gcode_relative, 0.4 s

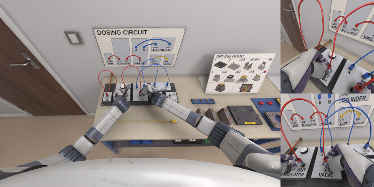R 607 -5 79, 21 63 -75, 96 -26 6, 3, tips 16 34 124, 15 60 126, 7 44 66, -10 42 59, -21 41 53. L 602 107 78, 54 -38 -75, -58 -82 0, 4, tips 15 -33 125, 16 -59 126, 7 -45 66, -10 -42 59, -21 -40 54. Base. Head 0 55. Camera 122 0 754, 57 0 -82, 0 -100 0

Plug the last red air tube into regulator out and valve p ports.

T1 G91 G1 X0.4 Y0.1 Z-4.6 A0.0 B0.0 C0.0 S0.0
T2 G91 G1 X-0.2 Y0.3 Z-4.7 A0.0 B0.0 C0.0 S0.0
